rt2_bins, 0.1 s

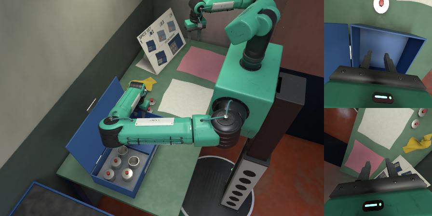R 382 -415 1220, -1 1 -100, 76 64 0, 44. L 529 44 988, 0 1 -100, -100 -1 0, 36. Base. Camera 84 794 2135, 24 -57 -78, -93 -37 -1

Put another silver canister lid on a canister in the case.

0 128 128 128 128 128 128 153 127 109 128 128 128 128 171 128 128 128
